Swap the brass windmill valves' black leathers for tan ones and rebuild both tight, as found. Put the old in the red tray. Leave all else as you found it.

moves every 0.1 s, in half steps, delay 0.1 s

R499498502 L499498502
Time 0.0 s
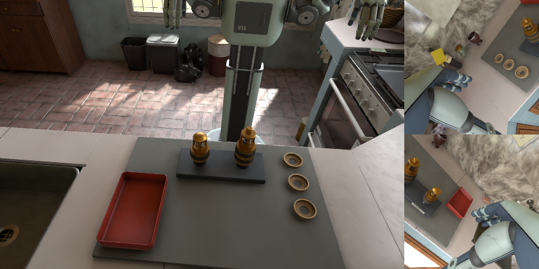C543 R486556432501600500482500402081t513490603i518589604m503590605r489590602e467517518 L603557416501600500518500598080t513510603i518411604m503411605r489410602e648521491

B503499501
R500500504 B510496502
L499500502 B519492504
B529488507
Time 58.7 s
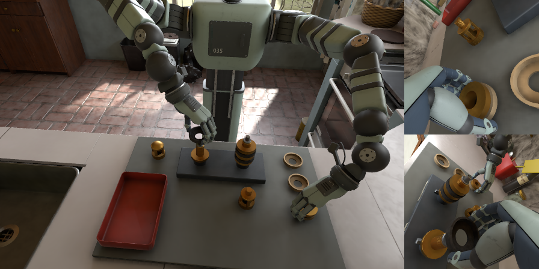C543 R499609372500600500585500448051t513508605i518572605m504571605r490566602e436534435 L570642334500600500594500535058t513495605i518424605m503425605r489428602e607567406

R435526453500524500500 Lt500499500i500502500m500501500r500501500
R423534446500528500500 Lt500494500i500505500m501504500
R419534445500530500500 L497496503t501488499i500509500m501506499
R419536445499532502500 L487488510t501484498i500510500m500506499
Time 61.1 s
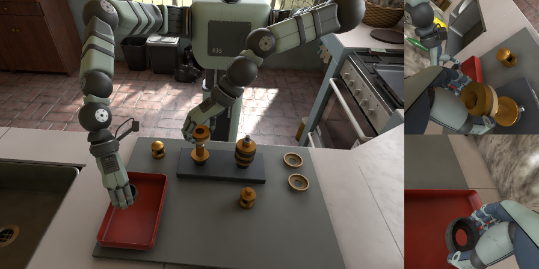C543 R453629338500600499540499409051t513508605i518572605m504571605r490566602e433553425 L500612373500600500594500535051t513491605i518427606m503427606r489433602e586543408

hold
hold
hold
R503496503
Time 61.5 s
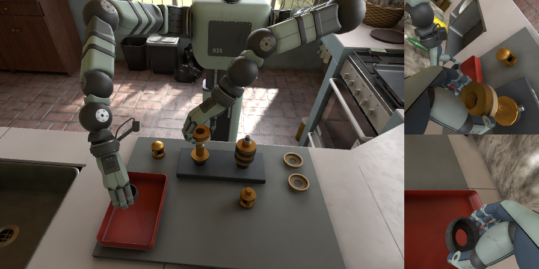C543 R453629338500600499540499409051t513508605i518572605m504571605r490566602e434553425 L500612373500600500594500535051t513491605i518427606m503427606r489433602e586543408

L506498502
Rt502517498i498489499
hold
hold
L501496503
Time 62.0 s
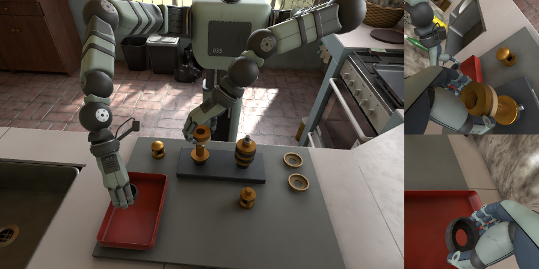C543 R453629338500600499540499409051t513508605i517572605m503571605r490566602e434553425 L500613373500600500594500535051t513491605i518427606m503427606r489433602e586543408

Lt500483497i499511499m501507499
L501500503
L501504503
Rt499517498i500489500 L501506503
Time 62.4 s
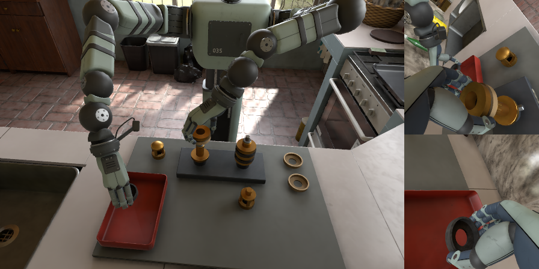C543 R453629338500600499540499409051t514508605i517572605m503571605r490566602e434553425 L500613373500600500594500535051t513491604i518427605m504427606r489433602e586544407

L501508503
L501508503
L503508503
L503508503
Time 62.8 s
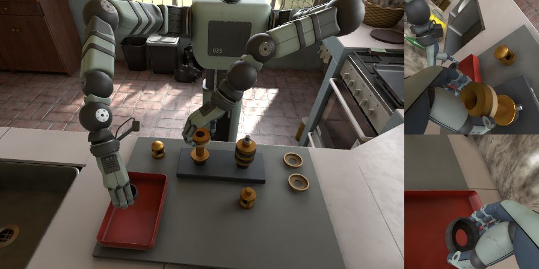C543 R453629338500600499540499409051t513508605i517572606m503571605r490566602e434553425 L500615373500600500594500535051t513491604i518427605m504427606r489433602e585545407

L503508503
L502508501
L502508501
L503508503
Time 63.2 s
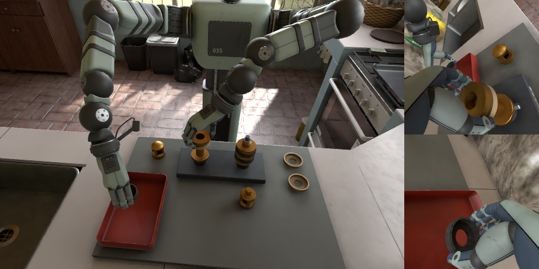C543 R453629338500600499540499409051t513508605i517572606m503571605r490566602e434553425 L500618373500600500594500535051t513491604i518427605m504427606r489433602e585546406

L503508503
L503508503
L503506503
L503502503
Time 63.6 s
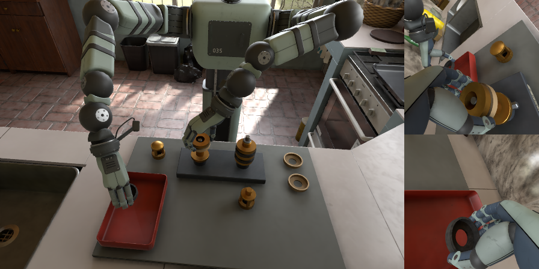C543 R453629338500600499540499409051t513508605i517572606m503571605r490566602e434553425 L500620373500600500594500535051t513491604i518427605m504427606r489433602e585547406

hold
hold
hold
R501512503 L501508503
R500528504 L501520503
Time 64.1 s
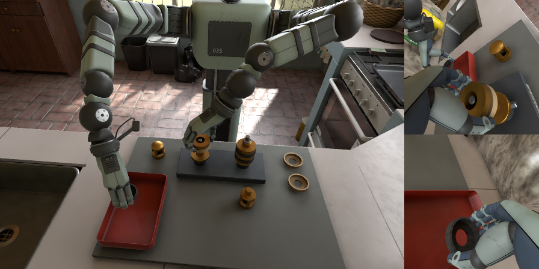C543 R453629338500600499540499409051t513508605i517572606m503571605r490566602e434553425 L500621373500600500594500535051t513491604i518427605m504427606r489433602e585547406

R500544504 L502530501
R501548503 L502532501
R501538503 L503526503
R501520503t500513499i500492500m501495499 L503516503t501487499i499507500m500505499
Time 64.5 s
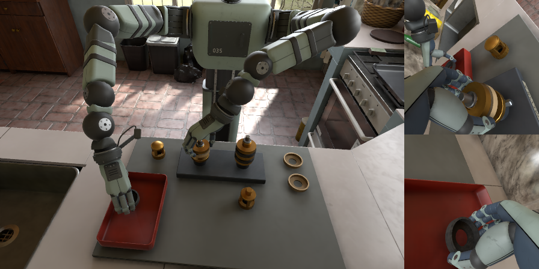C543 R453637338500600500540500409051t513508605i517572606m503571605r490566602e434557424 L500626373500600500594500535051t513491604i518427605m504427606r489433602e584551404

R503506503500500500500t500504500i500497500m500498500 L503506503t500496500i500502500m500502500
Rt500499500i500501500m500501500 Lt500501500i500499500m500499500r500499500
Rr500501500
R501494503i500501500m500501500r500502500 L503496503i500499500m500499500r500498500
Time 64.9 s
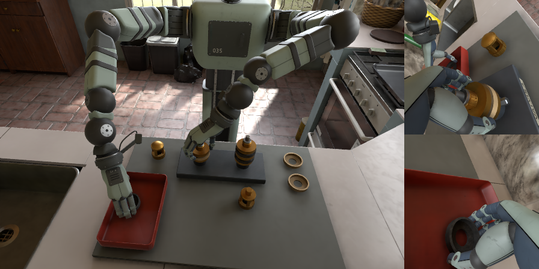C543 R453640338500600500540500409053t513506605i518573606m503572606r490566602e434559423 L500629373500600500594500535053t513492604i518426605m503426606r489433602e584552404

R501480503t500499500i500501500m500501500 L503482503t500501500i500499500m500499500r500498500e500500500
R503462503t500498500i500503500m500503500r500504500 L504462502t500503500i500497500m500497500r500496500
R504444506t500497500r500503500 L510440502t500508500i500494500m500493500r500491500
R506434511500498500500r500503500 L519426501i500495500m500495500r500491500
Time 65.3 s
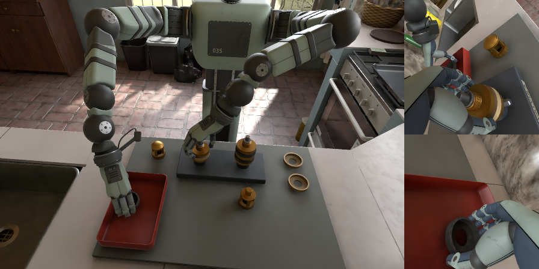C543 R453637338500600500540500409057t513505605i518575606m503574606r490568602e434557424 L500625373500600500594500535056t513494604i518424605m503425606r489430602e585551405

R511444526500488500500i500499500r500505500e488474519 L541428500t500505500i500498500m500498500
R515458541500476500500i500499500r500506500 L566440497t500501500i500502500m500502500r500498500
R521464554500466500500 L586450497t500499500
R525462565500462500500r500502500 L594456494
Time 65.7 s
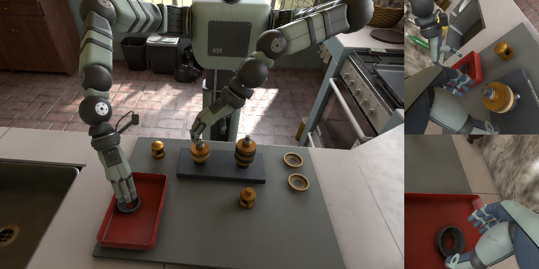C543 R454626342500600500548499412060t513503605i518576606m503576605r490574602e431550429 L508612372500600500594501535067t513500604i518421605m503420606r489422602e593543409

R527462570500460500500 L592476493e568500524
R526462572500460500500 L580494494e558512518
R525462571502460501500 L562508498
R524462568502462501500 L545512497
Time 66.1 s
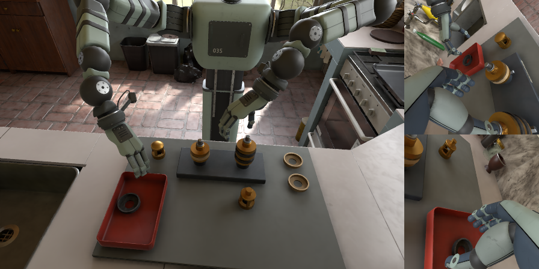C543 R460618356500600499571499429060t513503605i518576606m503576605r489576602e426544437 L526606371499600500594501535064t513499604i518422605m503422606r489422602e608542415

R520468556503468499500 L524510499
R515476543501476498500
R510486524500486500500
R502496510
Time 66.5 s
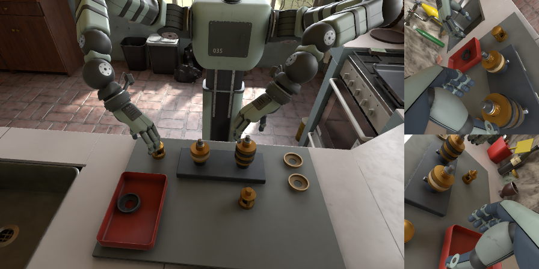C543 R463612367500600500584500446060t513503605i518576606m503576605r489576602e423539443 L532608370500600500594500535064t513499604i518422605m503422606r489422602e612543416

R501500503
hold
hold
hold
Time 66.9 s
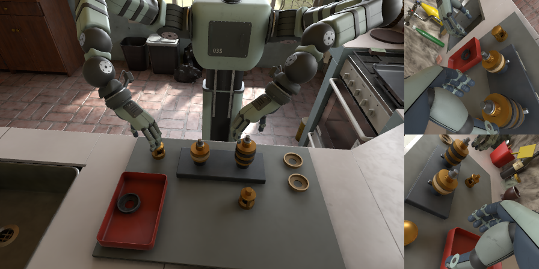C543 R464612368500600500586500449060t513503605i518576606m503576605r489576602e424538444 L532608370500600500594500535064t513499604i518422605m503422606r489422602e612543416

L505508504
L507522503
L507540503
L504548502t500498500i500502500m500501500r500501500
L502542501t500494500i500506500m500505500r500505500
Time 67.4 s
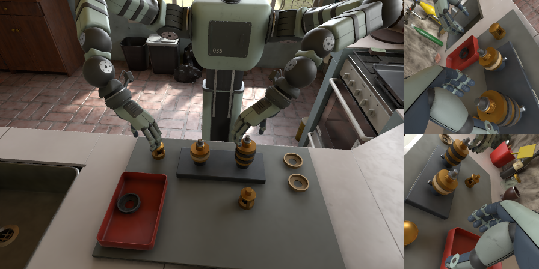C543 R464612368500600500586500449060t513503605i518576606m503576605r489576602e424538444 L533613370500600500594500535064t513499604i518422605m503422606r489422602e612545415

L501530503i500509500m500508500r500508500
L500514504t500495500i500505500r500506500
Lt500495500i499500500m500505499r500505500
Lt500495500i500499500m500500499r500504500
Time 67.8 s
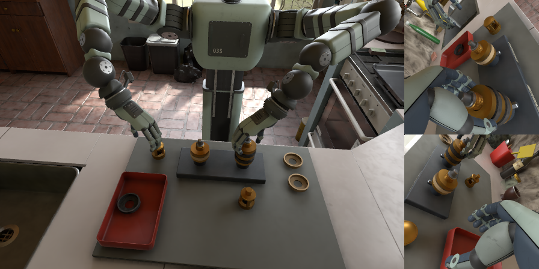C543 R464612368500600500586500449060t513503605i518576606m503576605r489576602e424538444 L533619370500600500594500535053t513494604i518428605m503428606r489428602e612548414

R503498503t500498500i500502500m500502500r500502500 Lt500499500i500501500m500501500r500505500
R516496502t500496500i500504500m500504500r500504500 Lt500494500i500505500m500503500
R533494503 L502496501t501488499i500509500m500506500
R561492504 L502482501t501484498i500511499m500506499
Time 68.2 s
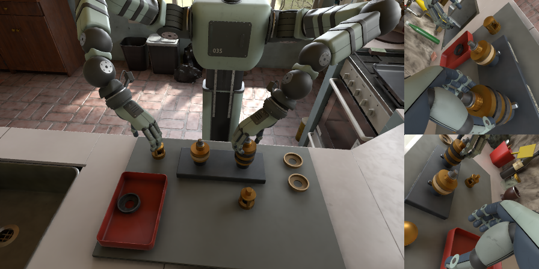C543 R465611368500600500586500449064t512501605i518577606m503577606r489578602e424538444 L533619370500600500594500535050t513491604i518428605m503428605r489433602e612548414

R585488503 L503462503
R602486506 L503436503t501483498i499512499m500508499r500502500
R606484505e542492466 L505420504
R608486506 L508422506r500502500
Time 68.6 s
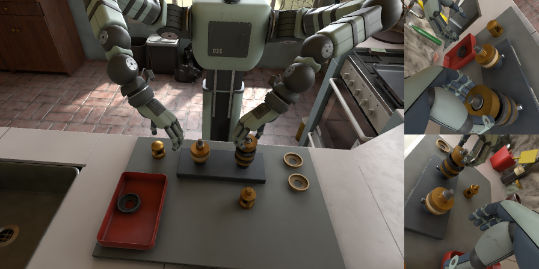C543 R480610368500600500586500449068t512499605i518579606m503579605r489580602e430535440 L533613370500600500594500535047t513489604i518429605m503429605r489434602e612545416

R606486505 L518440508m501507499e511484515
R606486505 L546478508
R607486503 L573518511
R607488503 L587550515
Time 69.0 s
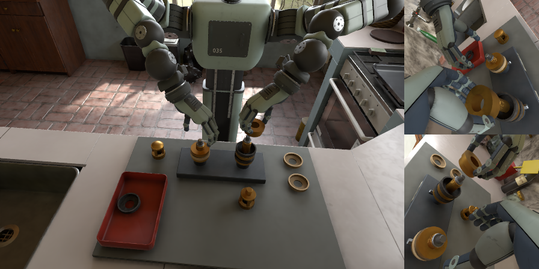C543 R502607369500600500586500449068t512499605i518579606m503580605r489580602e440533433 L537602371500600500594500535047t513490605i518430605m503430606r489436602e616541420

R605488503 L588568517
R594496504 L586576516
R576506504 L583576515
R554512505 L578574515
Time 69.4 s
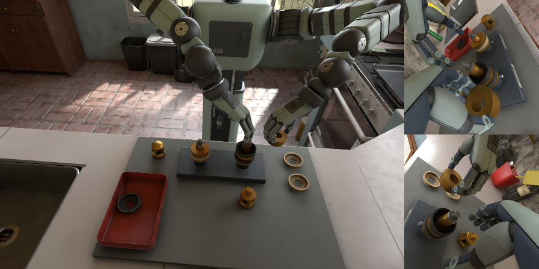C543 R524605369500600500586500449068t512499605i518579606m503580605r489580602e455531427 L556615374500600500594500535047t513490605i518430605m503430606r489436602e629549426

R535510504 L574570516
R516504502 L557552513
L537532509
L516514504t500482497
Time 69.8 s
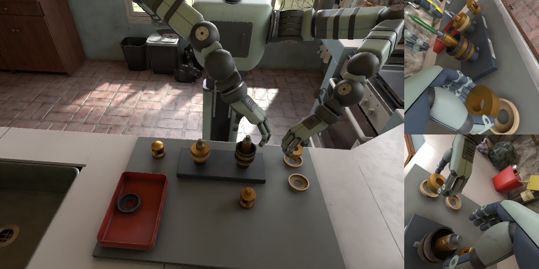C543 R533608370500600500586500449068t512499605i518579606m503580605r489580602e462532425 L571630376500600500594500535047t513490605i518430605m503430606r489436602e638557432

L503502503
hold
L498496504
R498500504
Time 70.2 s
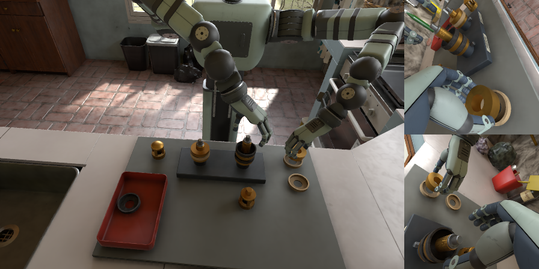C543 R533607370500600500586500449068t512499605i518579606m503580605r489580602e461532425 L574632376500600500594500535047t513490605i518430605m503430606r489436602e639558433

hold
L497496503
L495496502
hold
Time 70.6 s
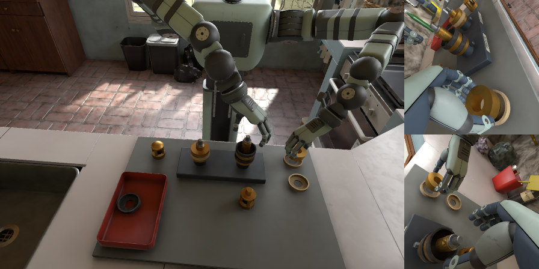C543 R533608370500600500586500449068t512499605i518579606m503580605r489580602e461532425 L574632377500600500594500535047t513490605i518430605m503430606r489436602e639558433

L497496503
hold
hold
R496512505 L497506501e497510492
R491528505 L497516501
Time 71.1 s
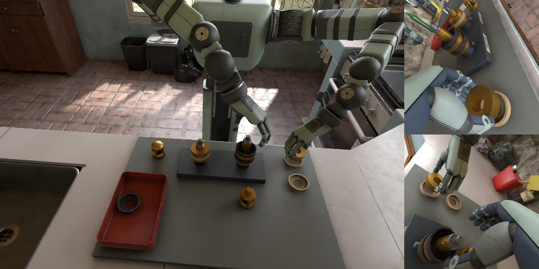C543 R533608370500600500586500449068t512499605i518579606m503580605r489580602e461532425 L573632377500600500594500535047t513490605i518430605m503430606r489436602e639558433

R492548503e495532481 L497524501
R495558502t500501500i500499500m500499500r500499500 L498524499
R498552504t500505500i500496500m500495500r500495500 L497520501
R498536504t500508500i500493500m500492500r500492500 L498512504t500487498i500508499m500505499
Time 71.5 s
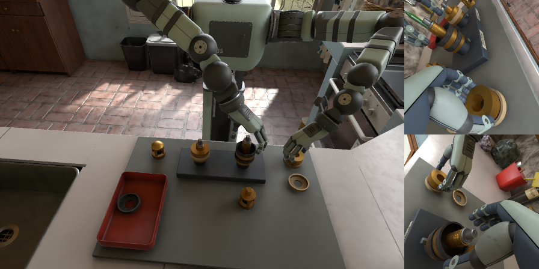C543 R532617370500600500586500449068t512499605i518579606m503579605r489580602e461537422 L573637376500600500594500535047t513490605i518430605m503430606r489436602e639561432

R500518504t500509500i500491500m500495500r500495500 L498504504t500495500i500503500m500502500
Rt500504500i500496500m500495500r500495500 Lt500501500i500499500m500499500
Rt500499500i500501500m500499500r500496500 Lr500499500
Rt501506500i500498500m500498500r500495500 Li500499500m500499500r500498500
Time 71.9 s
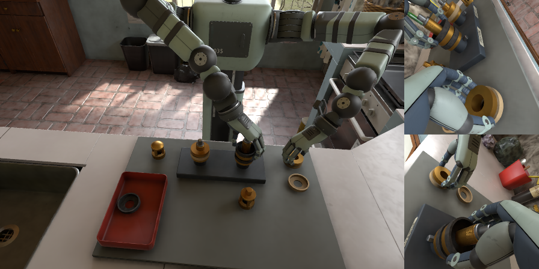C543 R533622370500600500586500449054t512506605i518573606m503573606r490573602e461540420 L573639376500600500594500535049t513491605i518430605m503429606r489436602e638561431

Rt501514500i500493500m500497500 Lt500501500i500499500m500499500
R497496503t501518498i500491499m500496499 Lt500503500i500497500m500497500r500496500
R497484503i500491500m500495499 Lt500508500i500494500m500494500r500491500
R498468504t501517498i499489499m500493499r500498500 L498496504t500509500i500492500m500492500r500486500
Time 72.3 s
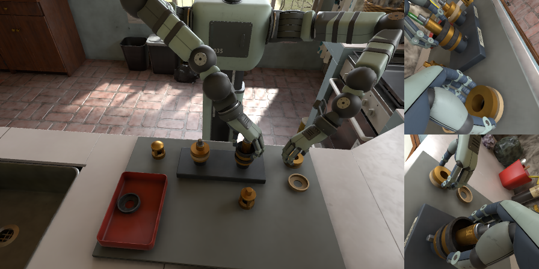C543 R532622370500600500586500449052t513508605i518573605m503572606r490568602e461540420 L573639376500600500594500535052t513493605i518428605m503428606r489434602e638561431

R499444502i499488499m500492499 L498484504t500506500m500495500
R499428502r500498500 L497470503i500498500
R497422501 L488450502
R492432499 L474436500
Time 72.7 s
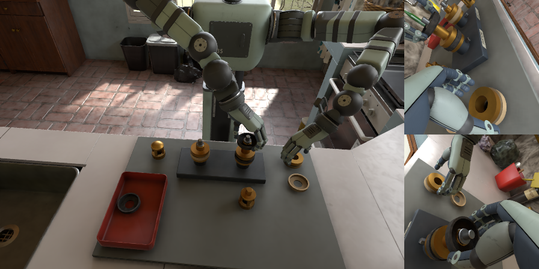C543 R532612370500600500586500449051t513508605i517572605m503571605r490566602e461534423 L573636376500600500594500535067t512501605i518420605m503421606r489420603e639560432

R480458492500506500500 L451428497
R466488482501512498500 L431430493
R445514466501520498500 L424430490
R426526454500526500500 L422430489
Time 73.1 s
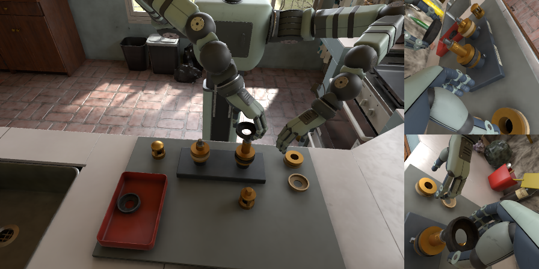C543 R529603368500600500584500446051t513508605i517572605m503571605r490566602e459531427 L565622375500600500594500535067t512501605i518421605m503421606r489420602e634553430

R418532448499530502500 L427432493
R414532447499530502500 L432438496i500501500m500501500r500501500e454470474
R416534448500530500500 L441456495t500499500m500500499r500502500
R414532447498532499500t499517498e474536485 L446478495t500493501i499504501m501502500
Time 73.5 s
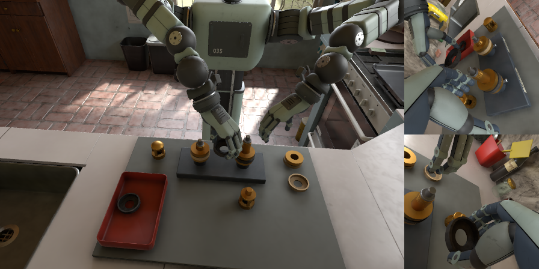C543 R513609357500600500572500430051t513508605i517572605m503571605r490566602e454534425 L549608373500600500594500535067t512501605i518421605m503421606r489420602e625545424

R415534445498532499500 L442496493t500498500i500501500
R413534444500530500500 L438508492t500496500i500503500
R414534447500530500500 L448514494t500503499i500498499
R414532447499530502500 L462512497t500499500i500501500m500501500
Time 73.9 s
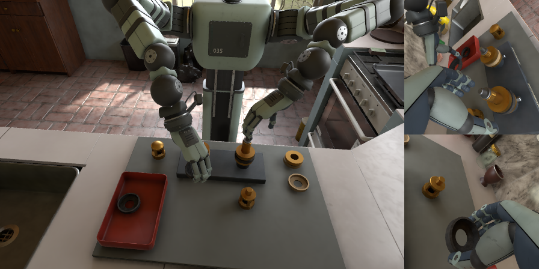C543 R496616345501600500554500416051t512508604i517572605m503571605r490566602e449541423 L537607371500600500594500535061t513497605i518424606m504423606r489422602e616542419

R416532448499532502500 L482506501t500502500i500498500m499500500
R418532446497532501500 Lt500501500
R420532447498530499500 Li500499500
R425530451500528500500
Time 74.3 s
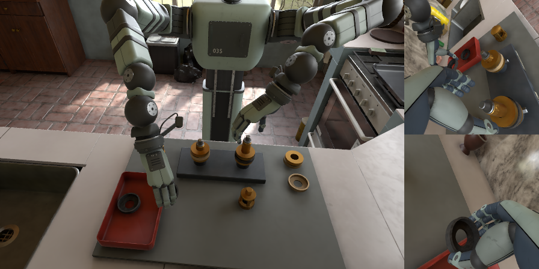C543 R478623333500600500534500406051t512508604i517572605m503571605r490566602e448549419 L532608370500600500594500535063t512498605i518422606m503423606r489422602e612543416

R441522465499520502500
R462514478497514501500
R482504490
hold
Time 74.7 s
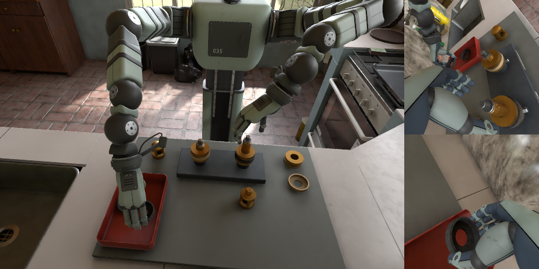C543 R465629324500600500519500402051t512508604i517572605m503571605r490566602e450557416 L532609370500600500594500535063t512499605i518422606m503423606r489422602e612543416

hold
R500498504
hold
L499500502
Rt502517498m501493499 L499500502
